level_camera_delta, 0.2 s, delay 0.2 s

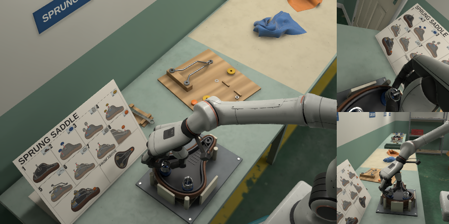R -17 1161 714, 1 100 0, -100 1 3, 15, tips 24 40 155, 25 90 156, 9 64 89, -14 61 79, -31 59 72. Base. Camera 1256, 0 77 63, 100 1 0

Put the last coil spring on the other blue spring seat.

R500507499500500500485t500504499i501495498m500500500r499500500l501500500 B500500500
